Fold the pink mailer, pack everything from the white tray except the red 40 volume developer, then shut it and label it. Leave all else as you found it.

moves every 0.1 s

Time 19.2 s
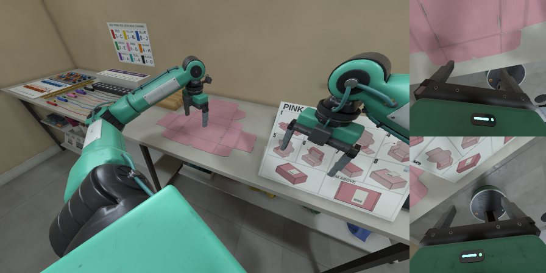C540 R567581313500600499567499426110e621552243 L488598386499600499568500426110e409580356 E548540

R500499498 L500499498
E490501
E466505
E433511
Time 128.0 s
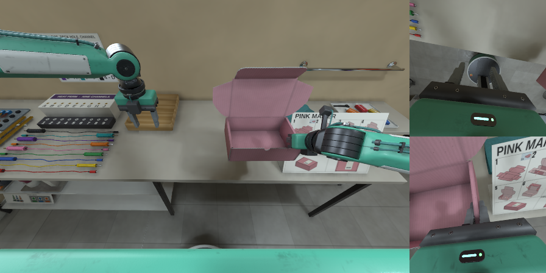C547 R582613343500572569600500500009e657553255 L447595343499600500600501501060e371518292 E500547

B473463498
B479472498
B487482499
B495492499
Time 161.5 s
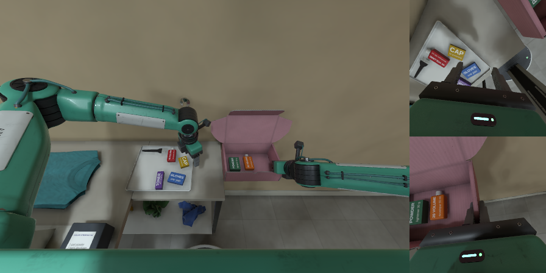C548 R582654342500576566600500500009e653566268 L482641337500600500548500412070e397556320 E500547

L465524484500547500500e473508488
L465523484500544500500
L467520485500538500500
L472518487500529500500
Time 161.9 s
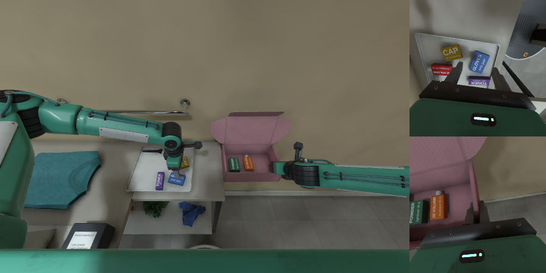C547 R582655342500576565600500500009e653566269 L469652331500600499489499401070e386560314 E500547

L479513490501518500500
L487508494501509500500
L494503496
hold
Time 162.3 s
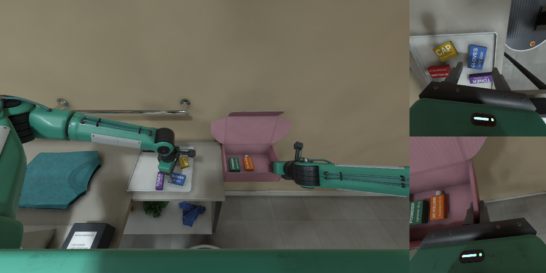C547 R582655342500576565600500500009e653566269 L464655329500600500477500403070e381561311 E500547

hold
hold
L500507500500501500500
L500516500
L500525500
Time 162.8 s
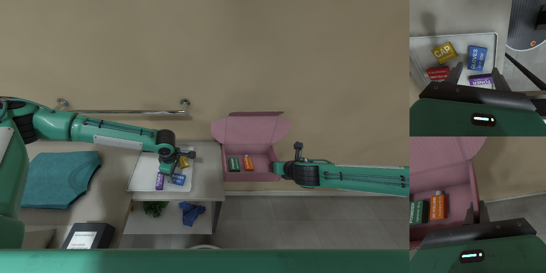C547 R582655342500576565600500500009e653566269 L464658329500600500476500403070e381563312 E500547

L500527500500500500500
L500526499
L500521499
L500515499
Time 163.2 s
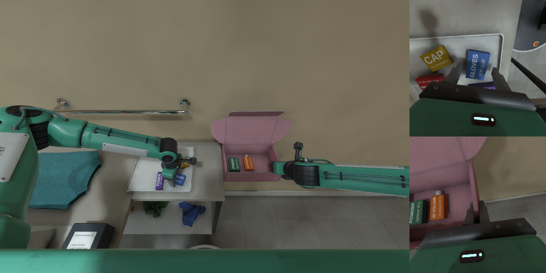C547 R582655342500576565600500500009e653566269 L464668329500600499476499403070e384570313 E500547

L499509499
L499503499
hold
hold
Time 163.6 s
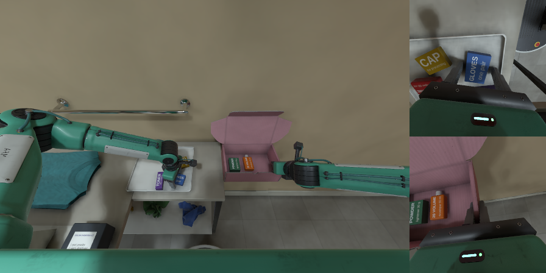C547 R582655342500576565600500500009e653566269 L465671329500600500476500403070e384571313 E500547

L499500499500500500460
L499500499500500500460
L499499499500500500460
L500499499500500500490
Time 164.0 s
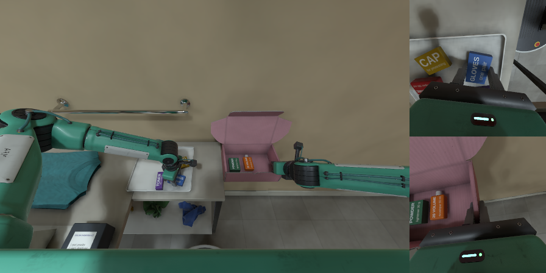C547 R582655342500576565600500500009e653566269 L464672329500600500476500403048e384572313 E500547

L500497499500500500490e503497502
L499493499500500500490e503494502
L499485499500500500490
L500477499500499500500
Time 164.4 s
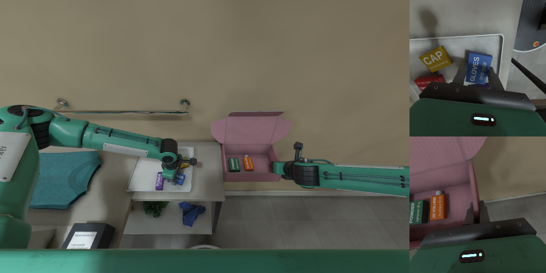C548 R582655342500576565600500500009e653566269 L464669329500600499476499403048e384569313 E500547

L503469501500495500500
L508462503500488500500
L515462506500480500500
L523464509500472500500e516485510
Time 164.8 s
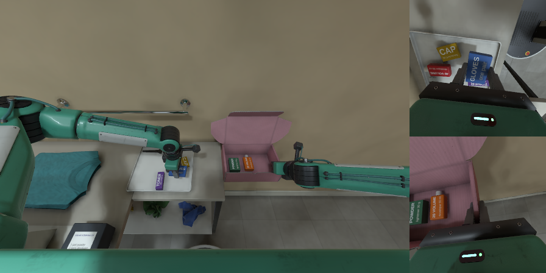C547 R582655342500576565600500500009e653566269 L468655331500600500493500400048e384563313 E500547

L529468512500465500500e523488514
L533472514500460500500e527492514
L535476514500458500500e532495515
L537476514500458500500e534494515
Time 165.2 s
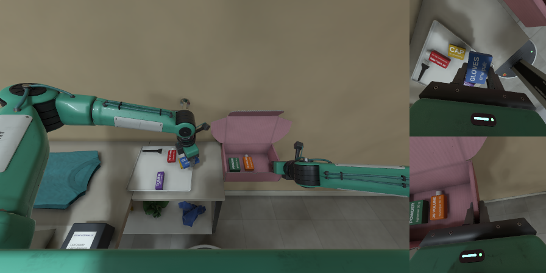C548 R582655342500576565600500500009e653566268 L482642337499600500547500412048e395558319 E500547

L538479513500458499500e534495513
L539485511500457499500e535496512
L541491508500458500500
L545492506501460500500
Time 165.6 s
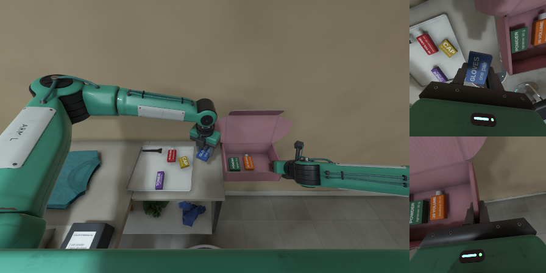C548 R582654342500576565600500500009e653566268 L501635342499600499592501462048e410555325 E500547

L549499503501465499500
L553502503501472499500
L553503503500481499500e554508506
L550504504500490500500e553506502
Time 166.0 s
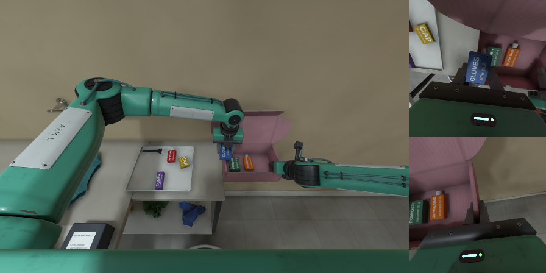C548 R582654342500576565600500500009e653566268 L520636344499600499600501495048e431559328 E500547

L541504503501495500500
L529504501
L516501501
L505500500500501499500
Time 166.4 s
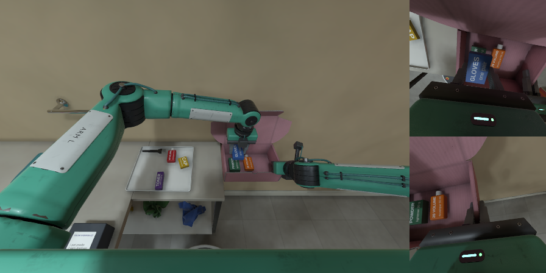C548 R581655342500576565600500500009e652566269 L534638345499600500600501500048e445561328 E500547

hold
hold
hold
L499508499
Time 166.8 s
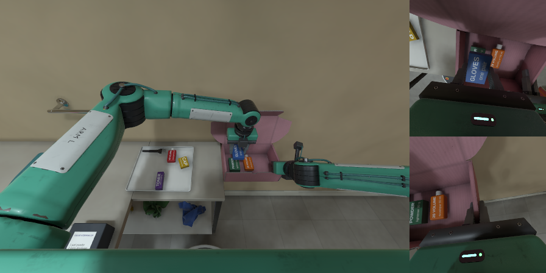C548 R582655342500576565600500500009e652566269 L534638346500600500600500499048e445561328 E500547

L498518499
L498527499
L499532499501499499500
L499530499e505518498
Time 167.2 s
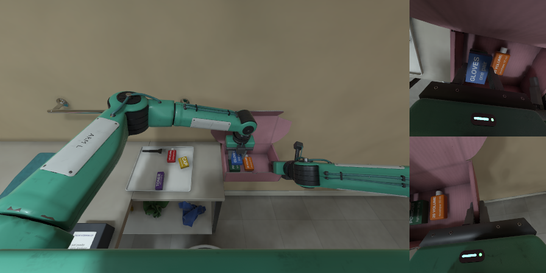C548 R582655342500576565600500500009e652566269 L534649346500600500600500500048e446568327 E500547

L499525499e506513498
L499516499
L499510499
L499503500
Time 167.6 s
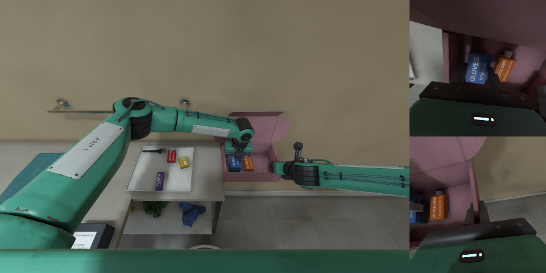C548 R582655342500576565600500500009e652566269 L534657346500600500600500500048e447572327 E500547

hold
hold
L499499498500500500515
L499499498500500500509
hold
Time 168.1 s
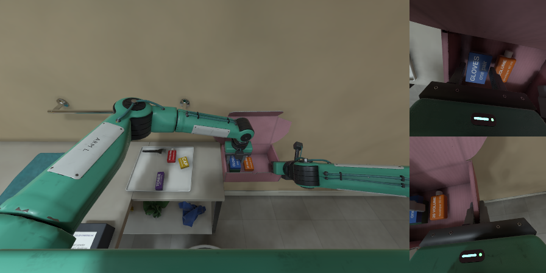C548 R581655342500576565600500500009e652566269 L534658346500600500600500500057e447573327 E500547

hold
L499496499
L500482499
L500467499
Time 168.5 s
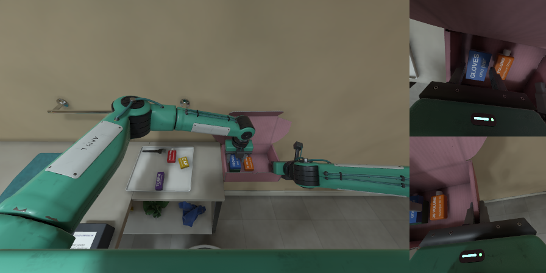C548 R582655342500576565600500500009e652566269 L534653345500600500600500500057e447571327 E500547

L500460500e497478502
L499461499e499479502
L492470498e494484502
L482481496e484488502
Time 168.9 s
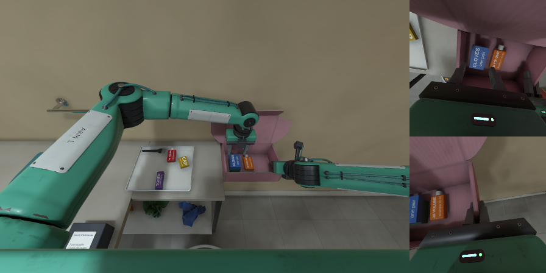C547 R581654342500576565600500500009e652566269 L533639345500600501600500500057e444562328 E500547

L465486495
L450487494
L436490494
L428495493500500500497e435493492
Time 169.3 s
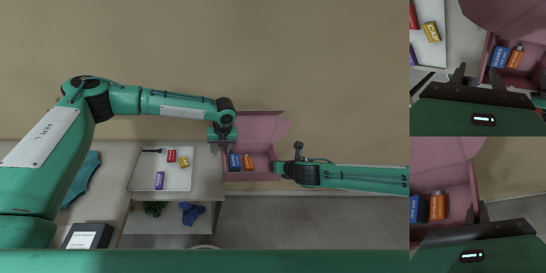C548 R581654342500576565600500500009e652566268 L515634344501600501600499500057e424557327 E500547

L425503491499499500497e434495487
L426508488e436498482
L427515484499498501500e438504478
L429518481500497501500e439507473
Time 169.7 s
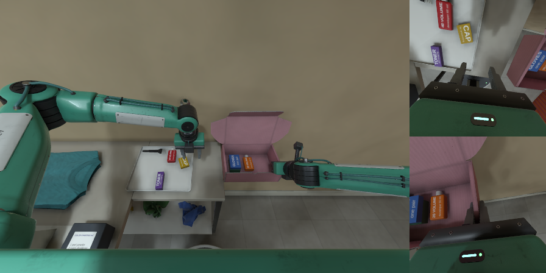C548 R582655342500576565600500500009e653567268 L481639338500600500600500503054e396557320 E500547

L431521479e441508469
L432525477499498501500e444510466
L438524480499498500500e452509465
L446525482500498500500e460509467
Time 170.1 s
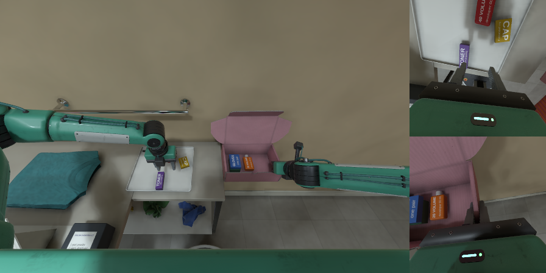C547 R582655342500576565600500500009e653566269 L454649330501600500600499506054e373560305 E500547

L461520487
L475514491500499501500
L488507495
hold
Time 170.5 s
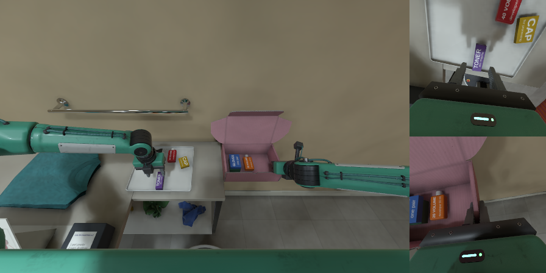C547 R582655342500576565600500500009e653566269 L445654326500600500600500507054e364562297 E500547

hold
hold
hold
L500507500
L501516501
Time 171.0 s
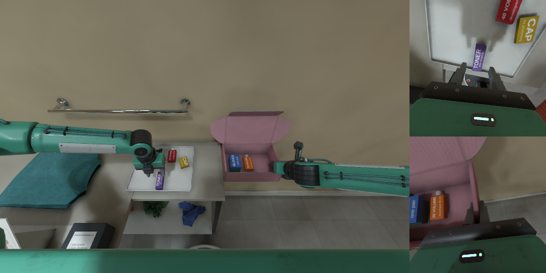C547 R582655342500576565600500500009e653566269 L445655327500600500600500507054e364563298 E500547

L501525501
L501528501
L501526500e507511506
L500521500
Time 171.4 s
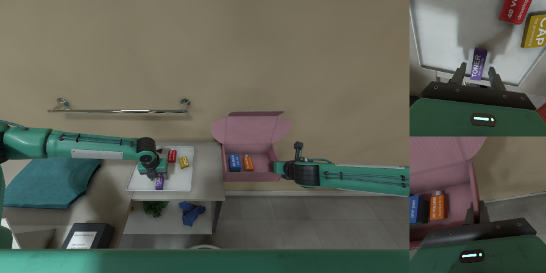C547 R582655342500576565600500500009e653566269 L445667327500600499600500507054e367569300 E500547

L500515499
L500509499
L500503499
hold
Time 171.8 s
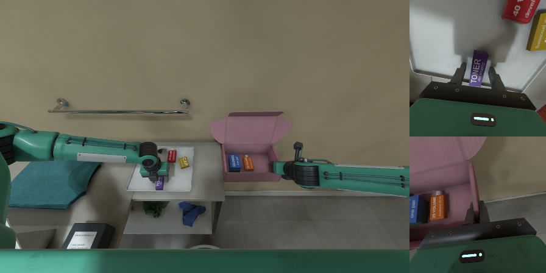C547 R582655342500576565600500500009e653566269 L445672327500600500600500507054e368571301 E500547

hold
L499499499500500500460
L499500499500500500460
L499500499501500500460
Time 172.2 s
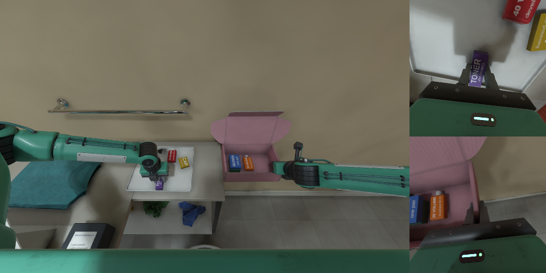C547 R582655342500576565600500500009e653566269 L445672327500600500600500507029e368571301 E500547

L500499499501500500490
L500499499500500500490
L500496499500500500490
L500491499
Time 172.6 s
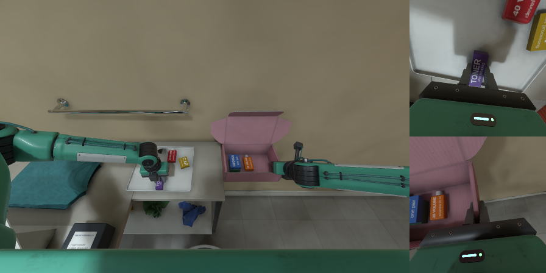C547 R582655342500576565600500500009e653566269 L445671327500600500600500507029e368571300 E500547

L500483499
L501475499
L507467501
L516463504e508483509
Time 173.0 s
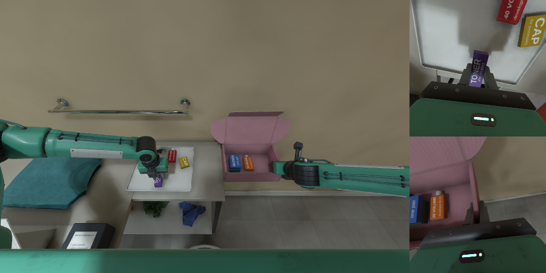C547 R582655342500576565600500500009e653566269 L446663327500600500600500507029e367567300 E500547

L529463508e518483518
L540465511499501500500e528484525
L549469514500502500500e538488530
L555473516e547489532
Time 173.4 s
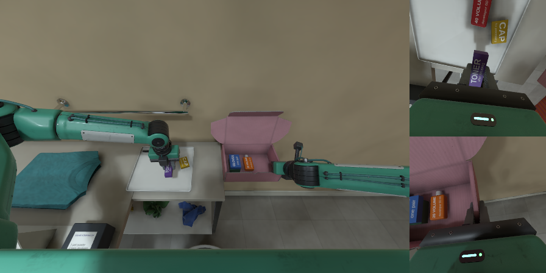C547 R582655342500576565600500500009e653566269 L459649332500600500600500506029e378560309 E500547

L559476516500502499500e552492531
L560476516500502499500
L560480513
L561484511501502499500
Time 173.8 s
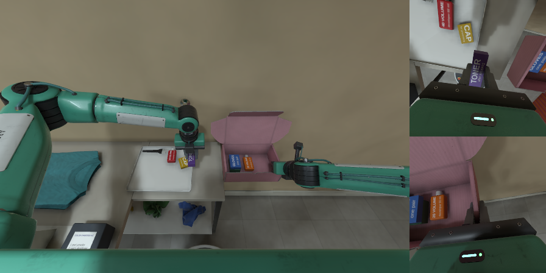C548 R582655342500576565600500500009e653566269 L484639339500600500600500503029e399557321 E500547

L563490508e560500518
L564494506e561500514
Re499501501 L564498504500501500500e563505511
L564500503500502500500e563508506
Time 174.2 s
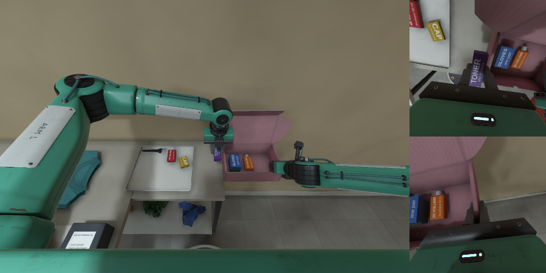C548 R582654342500576565600500500009e653566268 L514634343500600500600500501029e425557327 E500547

L564501503e564510501
L562503503e562511497
L555503504501500499500e557510494
L546503504e549509492
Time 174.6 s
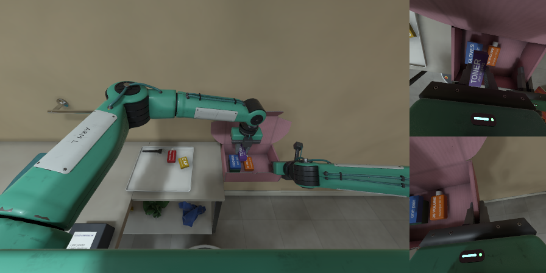C548 R582655342500576565600500500009e652566269 L541636345499600499600501500029e451561327 E500547

L532503504
L520502503
L508501502
hold
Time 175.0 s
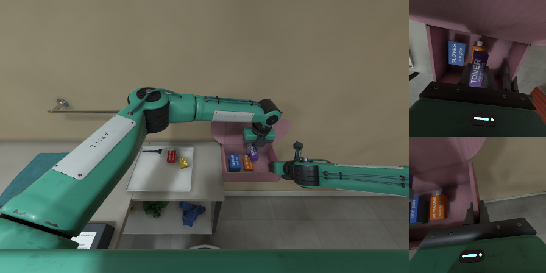C548 R581655342500576565600500500009e652566269 L551638346500600500600500500029e461564325 E500547

hold
hold
L499508499
L499518499
